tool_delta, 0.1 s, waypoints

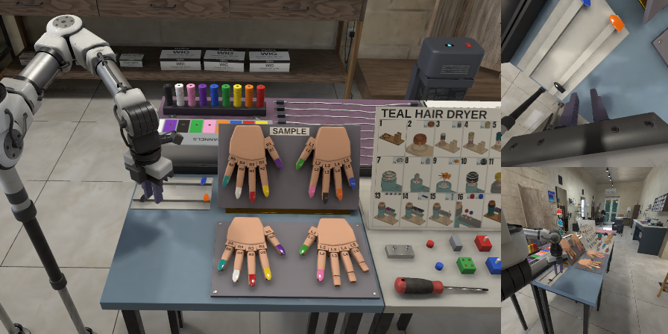R -226 742 781, 0 100 0, 84 0 -55, 22. Base. Camera 1665, 1 64 77, 100 -2 0

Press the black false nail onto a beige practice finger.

R506469503500500462500 B500500500
